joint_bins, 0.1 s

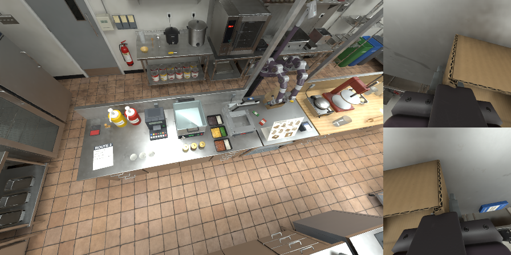R joints -10 80 10 65 1 51 5, 421 -120 28, -42 -6 -91, 8 -100 3, 14. L joints -10 73 22 61 2 49 14, 409 120 26, -41 5 -91, 7 -99 -9, 23. Torso joints 941. Base. Camera 1306 -1551 1540, -41 14 -90, 21 98 6

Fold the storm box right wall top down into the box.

128 128 128 128 128 128 128 0 130 121 131 134 133 123 120 123 128 128 128 128
